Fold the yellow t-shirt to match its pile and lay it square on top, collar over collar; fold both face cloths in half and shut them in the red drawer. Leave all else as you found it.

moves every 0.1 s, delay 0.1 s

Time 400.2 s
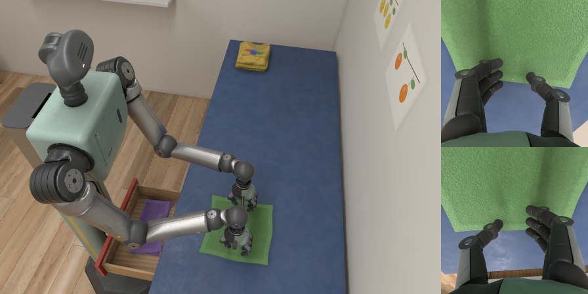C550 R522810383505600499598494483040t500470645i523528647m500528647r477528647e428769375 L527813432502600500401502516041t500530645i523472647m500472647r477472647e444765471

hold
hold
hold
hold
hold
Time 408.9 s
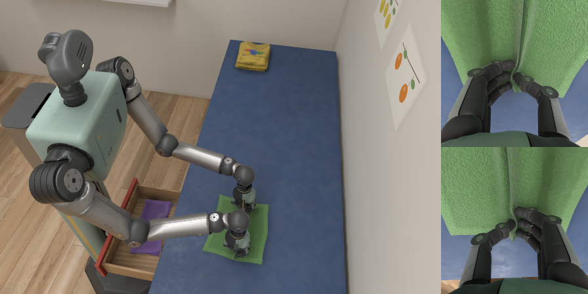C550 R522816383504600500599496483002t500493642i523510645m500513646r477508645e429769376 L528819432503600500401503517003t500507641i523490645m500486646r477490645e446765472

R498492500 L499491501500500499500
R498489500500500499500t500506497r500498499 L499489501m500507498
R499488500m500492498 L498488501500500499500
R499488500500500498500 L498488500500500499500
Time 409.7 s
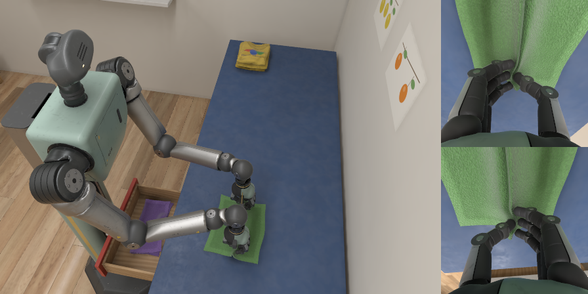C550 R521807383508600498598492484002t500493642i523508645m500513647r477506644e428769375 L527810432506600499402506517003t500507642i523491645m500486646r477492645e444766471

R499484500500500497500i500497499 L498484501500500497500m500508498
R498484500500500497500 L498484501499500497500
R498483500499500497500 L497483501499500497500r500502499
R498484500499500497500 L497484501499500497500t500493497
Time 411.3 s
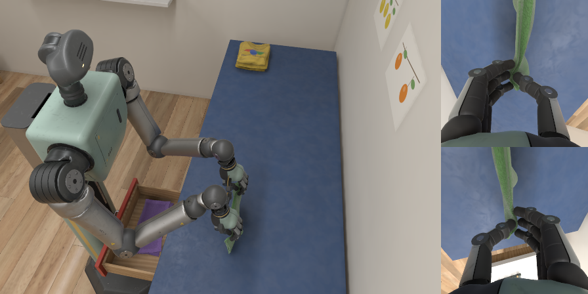C550 R514781385527596495595472485002t500493643i523508645m500513647r477506644e423771367 L520784433526596496405526516003t500506642i523492645m500486647r477493645e436770474

R479495504 L479496505500500497500
R476496505500500498500 L476496505499500498500
R475497505500500497500 L475497506499500498500
R474497505499500498500 L475498506500499498500
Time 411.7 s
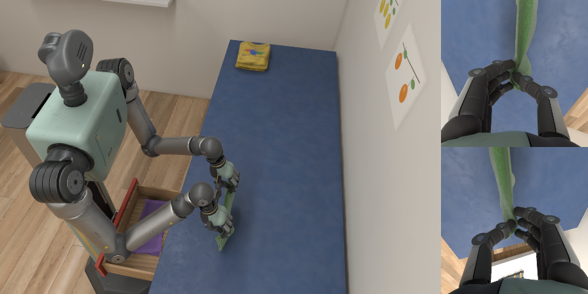C550 R505780386531595495594469485002t500494642i523508645m500513647r477506644e416773364 L510782435530595495406530516003t500506642i523492645m500486647r477493645e429773477

R476498504499500498500 L476498505500500498500e482505508
R477499504 L477499505
R478500504500500499500 L477500505499500499500
R478500504499500498500 L478500505500500498500
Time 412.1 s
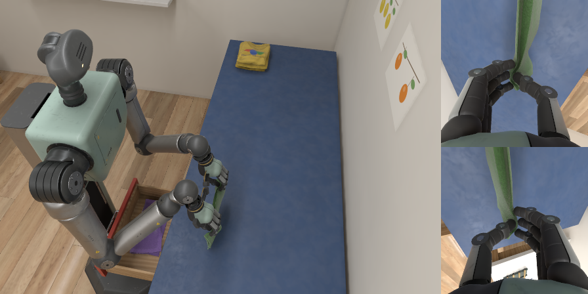C550 R494779388534594495593466485002t500494642i523508645m500513647r477506644e407774359 L500782436532594495407533516003t500506642i523492645m500486647r477493645e421775481

R478499504 L478500506500500498500
R478500505500500499500 L478500505
R477501505500500499500 L478501505499500499500
R478501504 L478501505
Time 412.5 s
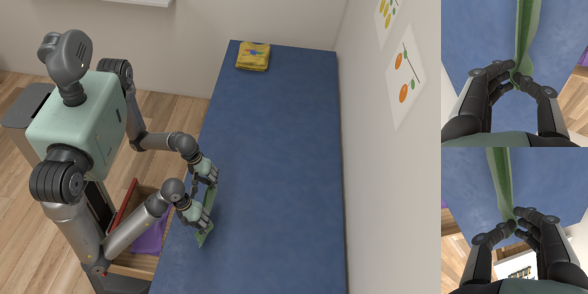C550 R485779390536593494592464485002t500494642i523508645m500514647r477506644e400774354 L491782438535594494408535516003t500506642i523491645m500486647r477493645e414777487

R480501504500500499500 L480501505500500499500
R483501503499500499500 L483502504
R487501502499500499500 L487502503
R491501502 L491501503
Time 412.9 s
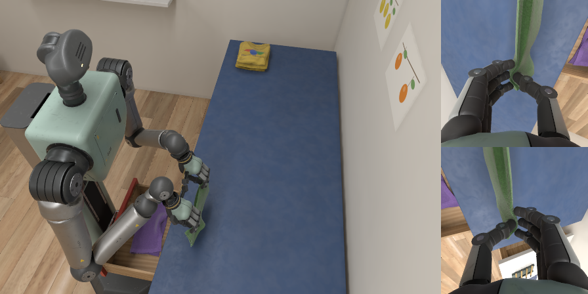C550 R477780391537592493591462485002t500494642i523508645m500514647r477506644e394773348 L483783439536593494408537516003t500506642i523491645m500486647r477493645e408777494

hold
Rt500507497
hold
hold
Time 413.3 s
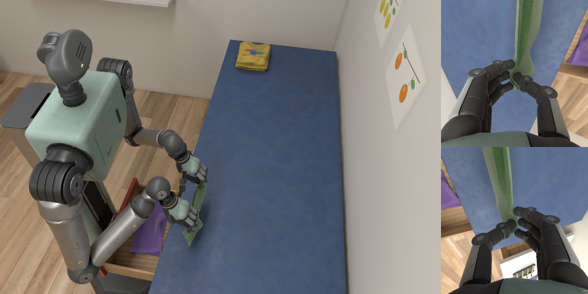C550 R475780391538592494591462485002t500494642i523508645m500514647r477506644e392773346 L481783439536593494408537516003t500506642i523491645m500486647r477493645e407777495

L499499501
L499499501500500499500
hold
hold
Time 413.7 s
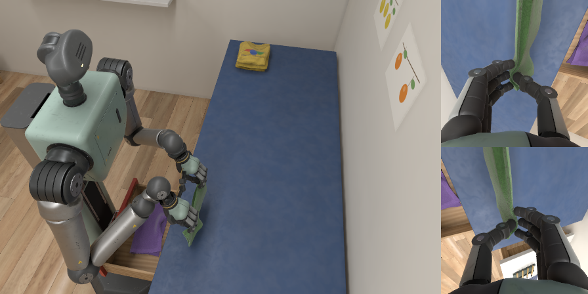C550 R475780391538592494591462485002t500494643i523508645m500514647r477506644e392773346 L481783439537593494408537516003t500506642i523491645m500486647r477493645e407777496

hold
hold
hold
hold
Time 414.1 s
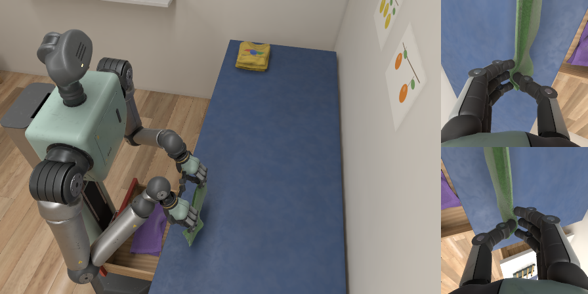C550 R475780391538592494591462485002t500494643i523508645m500514647r477506644e392773346 L481783439537593494408537516003t500506642i523491645m500486647r477493645e407777496

hold
hold
hold
B494500500
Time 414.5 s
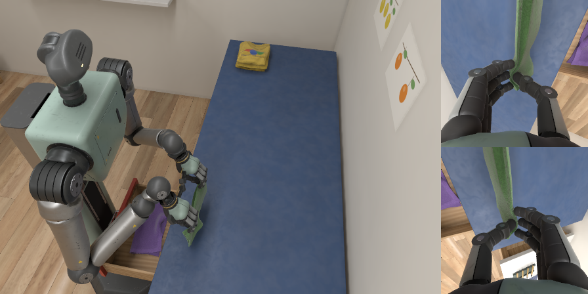C550 R475780391538592494591462485002t500494643i523508645m500514647r477506644e392773346 L481783439537593494408537516003t500506642i523491645m500486647r477493645e407777496

B482501500
B466501500
R494497501 B454501500
B447501500
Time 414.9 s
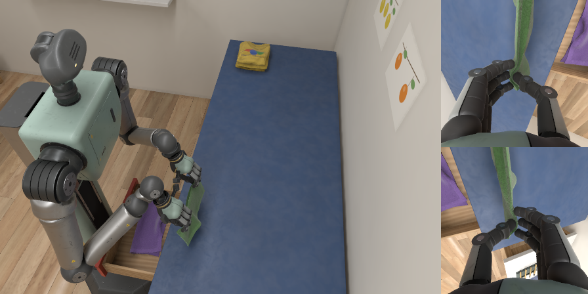C550 R466781392537593494591462485002t500494643i523508645m500514647r477506644e385772347 L472784441536593494408537516003t500506642i523491645m500486647r477493645e399777497

B446502500
B451502500
B462501500
B477500500
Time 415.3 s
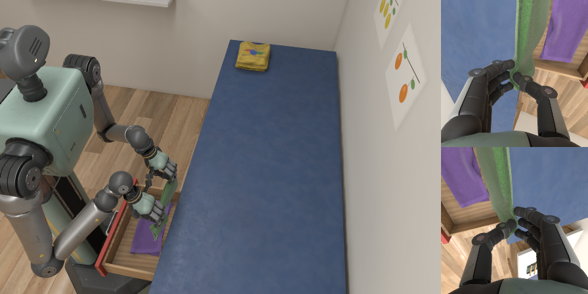C550 R442780396538592494591462485002t500494643i523508645m500514647r477506644e362773351 L448783444537593494409537516003t500506642i523491645m500486647r477493645e377777501

hold
hold
hold
hold
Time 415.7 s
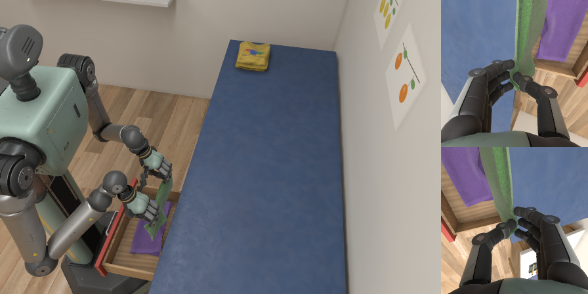C550 R440780396538592494591462485002t500494643i523508645m500514647r477506644e357773351 L446783444537593494408537516003t500506642i523491645m500486647r477493645e371777501

hold
hold
hold
hold
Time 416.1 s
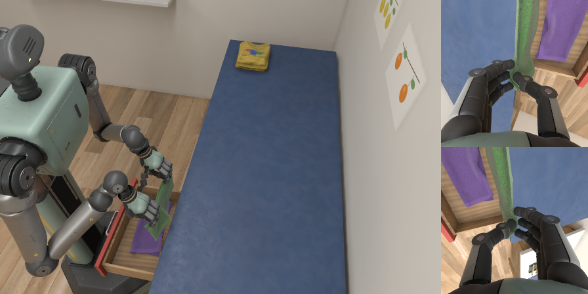C550 R439780396538592494591462485002t500494643i523508645m500514647r477506644e357773351 L445783445537593494409537516003t500506642i523491645m500486647r477493645e371777501

hold
hold
R499499501 L499499501
hold
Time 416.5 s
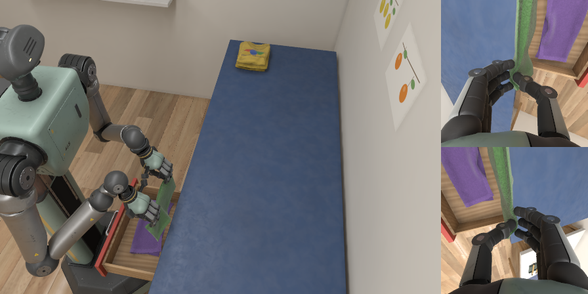C550 R440780396538592494591462485002t500494643i523508645m500514647r477506644e357773351 L446783445537593494408537516003t500506642i523491645m500486647r477493645e371777501

R499499500
hold
hold
L499499500
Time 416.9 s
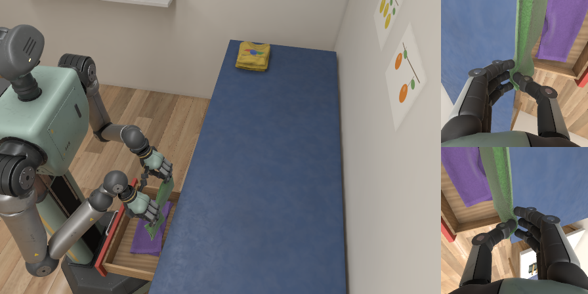C550 R439780396538592494591462485002t500494643i523508645m500514647r477506644e357773351 L445783445537593494408537516003t500506642i523491645m500486647r477493645e371777501

hold
hold
hold
hold
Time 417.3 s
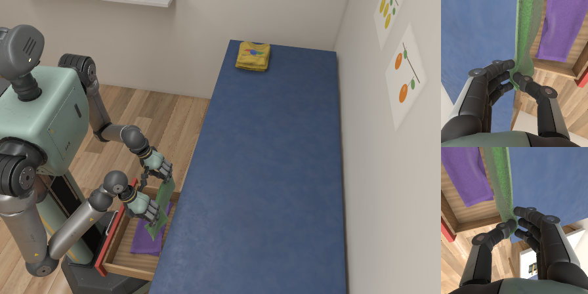C550 R439780396538592494591462485002t500494643i523508645m500514647r477506644e357773351 L445783444537593494408537516003t500506642i523491645m500486647r477493645e372777501

hold
hold
hold
hold
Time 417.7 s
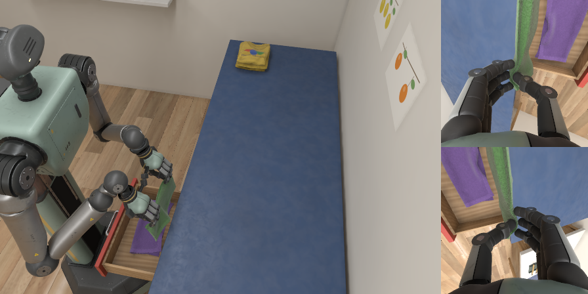C550 R440780396538592493591462485002t500494643i523508645m500514647r477506644e357773351 L445783444537593494408537516003t500506642i523491645m500486647r477493645e372777501

hold
hold
hold
hold
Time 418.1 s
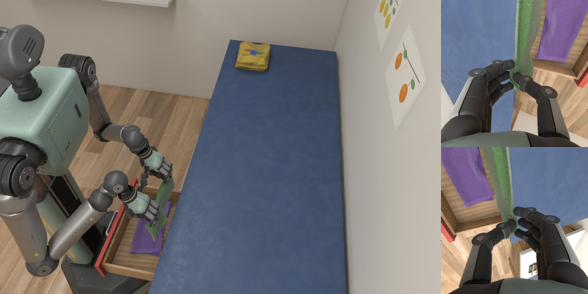C550 R440780396538592493591462485002t500494643i523508645m500514647r477506644e357773351 L445783444537593494408537516003t500506642i523491645m500486647r477493645e372777501

hold
hold
hold
hold
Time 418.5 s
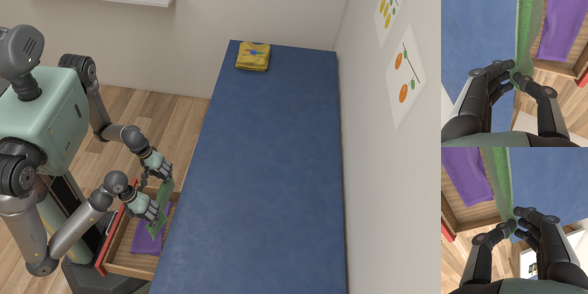C550 R440780396538592494591462485002t500494643i523508645m500514647r477506644e357773351 L445783444537593494408537516003t500506642i523491645m500486647r477493645e372777501

hold
hold
hold
hold
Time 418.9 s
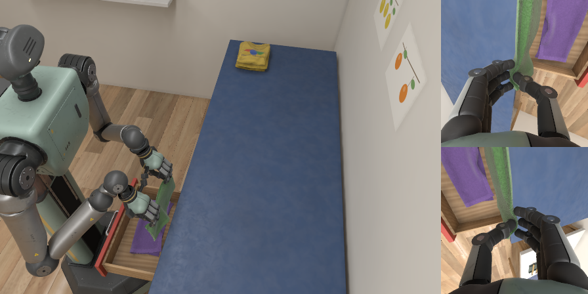C550 R440780396538592494591462485002t500494643i523508645m500514647r477506644e357773351 L445783444537593494408537516003t500506642i523491645m500486647r477493645e372777501

hold
hold
hold
hold
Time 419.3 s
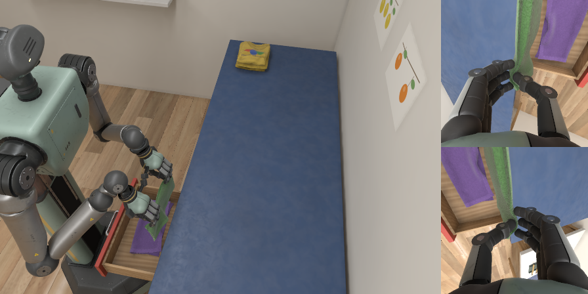C550 R440780396538592494591462485002t500494643i523508645m500514647r477506644e357773351 L445783444537593494408537516003t500506642i523491645m500486647r477493645e372777501

hold
hold
hold
hold
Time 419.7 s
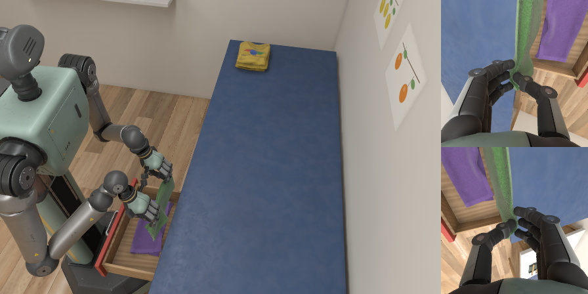C550 R440780396538592493591462485002t500494643i523508645m500514647r477506644e357773351 L445783444537593494408537516003t500506642i523491645m500486647r477493645e372777501

hold
hold
hold
R499502500 L499503501
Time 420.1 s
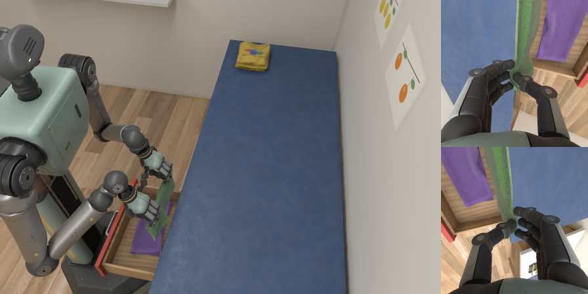C550 R440780396538592493591462485002t500494643i523508645m500514647r477506644e357773351 L445783444537593494408537516003t500506642i523491645m500486647r477493645e372777501

R499506500 L500506500
R500510500 L500510500
R500514500 L500514500500500501500
R500517500 L500517499
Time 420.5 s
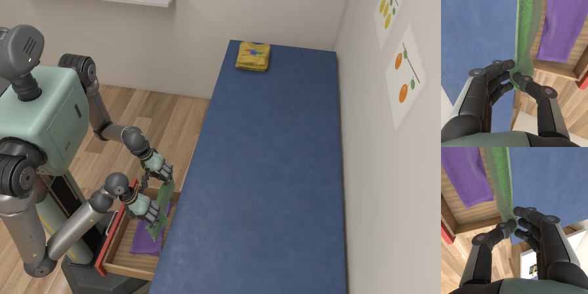C550 R440784396538592493591462485002t500494643i523508645m500514647r477506644e356772351 L446787444536593494408537516003t500506642i523491645m500486647r477493645e371777503

R500518499501500501500 L501518498
R501519499 L501519499
R501519500 L502519500
R501519499 L502519499500500501500
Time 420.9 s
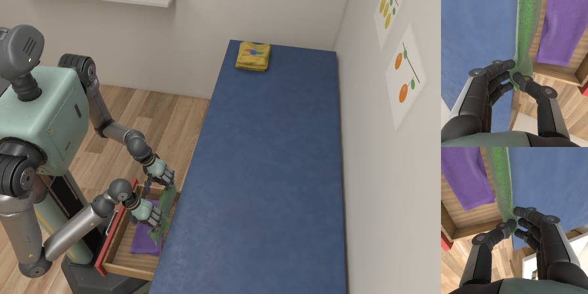C550 R441792396536593494592463485002t500494643i523508645m500514647r477506644e352772350 L446795444536593494408536515003t500506642i523492645m500486647r477493645e371777507

R502519499500500500500 L502518499
R503519499500500501500 L503518498
R502518499 L503518499
R502517499 L502518499500500501500
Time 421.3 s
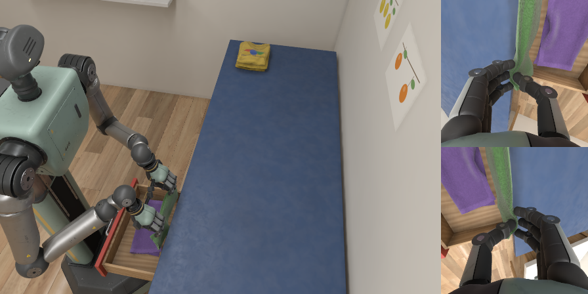C550 R442801395536593494592464485002t500494643i523508645m500514647r477506644e350772350 L448804443535594494408535515003t500506642i523492645m500486647r477493645e373776510

R502516499500500500500 L502517499
R501516499 L501516499
R500515500 L500515500
R500514500 L500513500
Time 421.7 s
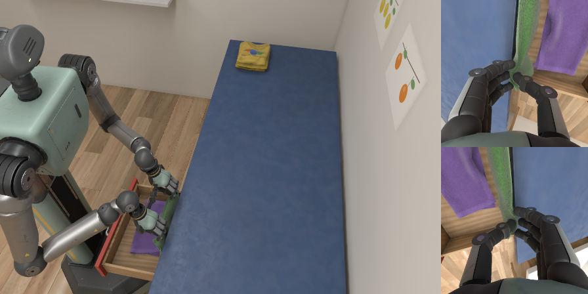C550 R443808395535593494592464485002t500494643i523508645m500514647r477506644e348772351 L449811443534594494407534515003t500506642i523492645m500486647r477493645e375775513

R499513500 L500513500
R498512500 L500512500
R498511501 L499511501
R496510501 L497510501
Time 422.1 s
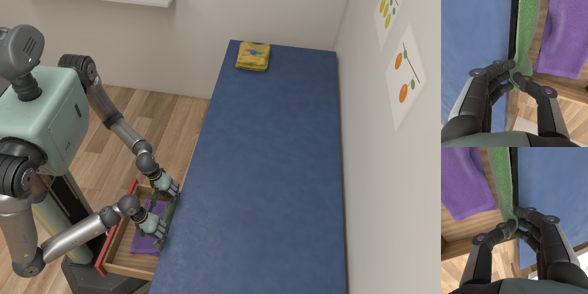C550 R443814395535593494592464484002t500494643i523508645m500514647r477506644e347772350 L449817443534594494407534515003t500506642i523492645m500486647r477493645e378774517

R495509501 L494510501
R493508502500500501500 L492509502501500501500
R491507502 L491508502
R489506502500500501500 L489506502
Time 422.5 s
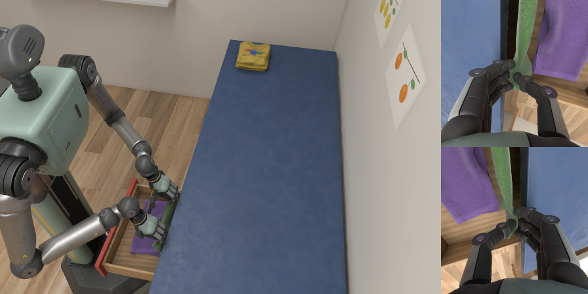C550 R441819395534594495592465484002t500494643i523508645m500514647r477506644e346771349 L447822443533594494407533516003t500506642i523492645m500486647r477493645e379773520

R488504502 L488505502501500501500
R487504502499500501500 L487504503
R486504503499500502500 L486504503501499501500
R486504503 L487504503501499502500
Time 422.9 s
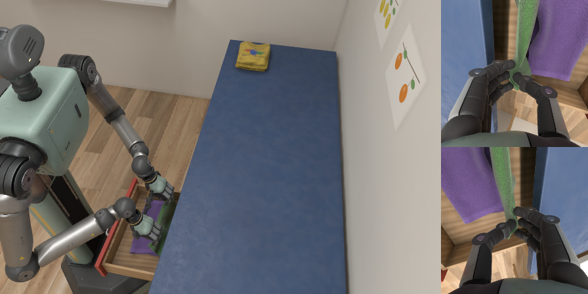C550 R436821396533594494593467485002t500494643i523508645m500514647r477506644e344769346 L442824444532595495407532516003t500506642i523492645m500486647r477493645e378773523

R486505503500500502500 L486505503
R486506502 L486506502501500501500
R487505502500500501500i500497500 L487506503501500502500
R489505502500500502500 L489505502
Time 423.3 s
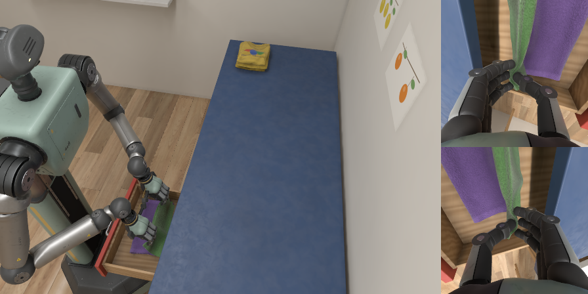C550 R430824397531595495594469485002t500494643i523508645m500514647r477506644e342768343 L436827445530595495406530516003t500506642i523492645m500486647r477493645e377772526

R490505502i500497499 L490505502501500501500
R492504502r500499500 L492504502501500501500
R494502502499500501500t500508497i500497499 L494502501
Rm500490497
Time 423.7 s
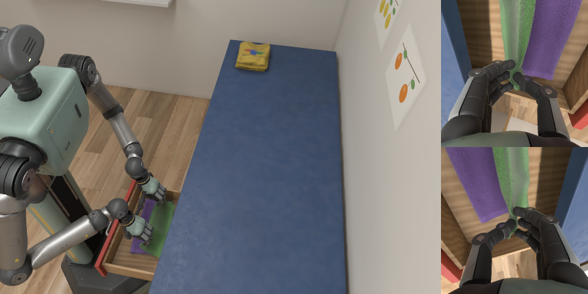C550 R426826398529596496594471484002t500494643i523507645m500514647r477505645e340767342 L432829446527596495405528516003t500506642i523492645m500486647r477493645e376771528

L499500500
Rr500498499
Rt500508496i500496498m500489496
hold
R498501499499501500500i500496499 L498500501501499501500
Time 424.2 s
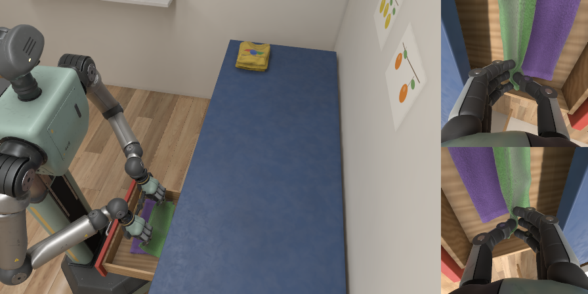C550 R426826398528596496595471485002t500494643i523507645m500514648r477505644e340767343 L432829446527596495405528516003t500506642i523492645m500486647r477493645e375771528

R496502499 L496502501502499501500
R494504499499500501500 L493504502502500501500
R492506501 L492506503502500502500
R489507501500500502500 L490508504
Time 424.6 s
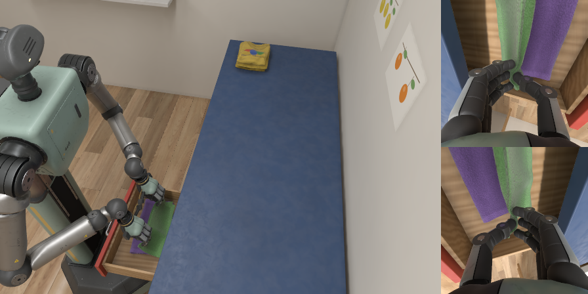C550 R425827398528596495595472484002t500494643i523506645m500514647r477505644e340767341 L430830446526596496405526516003t500506642i523492645m500486647r477493645e374771527

R488508501500500503500 L490509504501500502500
R488509501500500503500 L490509504501500503500
R489510501500500503500 L489509503501500503500
R490510501500500503500 L490510503501500503500
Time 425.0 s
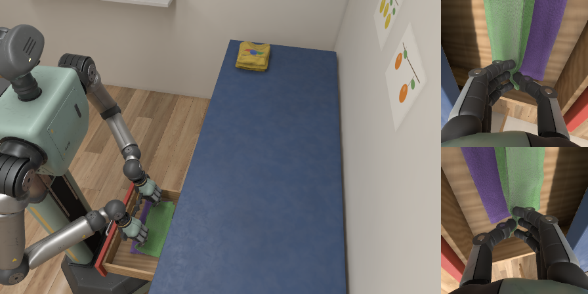C550 R420831398524597496596475484002t500494643i523506646m500514647r477504644e337767343 L426834447522597497404522516003t500506642i523492645m500486647r477493644e372771528

R490510501500500503500 L491511504501499503500r500502500
R490510501500500503500 L491511504501499503500
R491511501501500502500 L492511503501500502500
R492511500501500502500 L493511503500500502500i500503499
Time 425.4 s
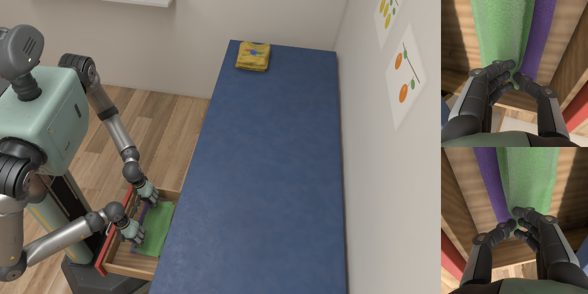C550 R416836399520598496597480484002t500494643i523506646m500514647r477504644e334767345 L422839448518598498403518515003t500506642i523492645m500486647r477493645e369772527

R492511500500500503500 L494511503500500502500t500493497
R495510500t500509496 L494510502501500502500
R495509500500501501500 L496509502
R497507499500501501500 L498507501500500501500
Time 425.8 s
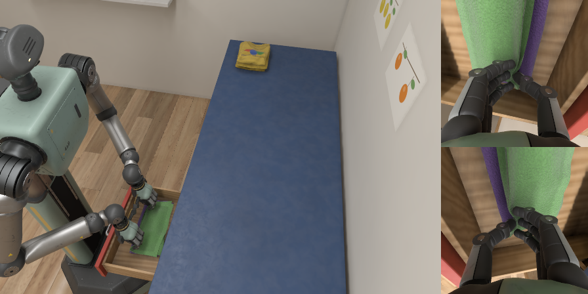C550 R413840399517599497597483484002t500494643i523506646m500514647r477504644e332768349 L419843448515599499402515516003t500506643i523492645m500486647r477493645e368772526

R497505499500500501500 L499505502
hold
hold
L500500501
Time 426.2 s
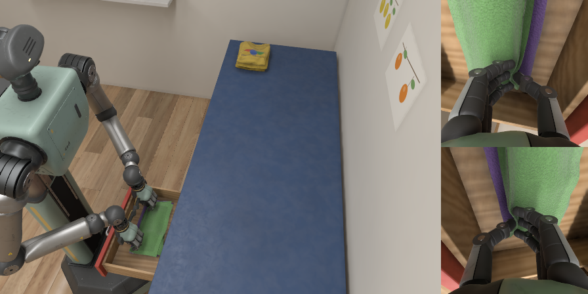C550 R412843400516599497597484484002t500494643i523506646m500514647r477504644e331768350 L418846448514599498402514516003t500506643i523492645m500486647r477493645e368772526

hold
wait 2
R500500498501500501500 L500500502499501500500m500509497
Rt500505497i500499499m500491497r500500501 Lt500496499i500502500m500508498r500500499
R500500499t500499500i500502500m500495498r500504502 Lt500502501i500499501m500505499r500497501
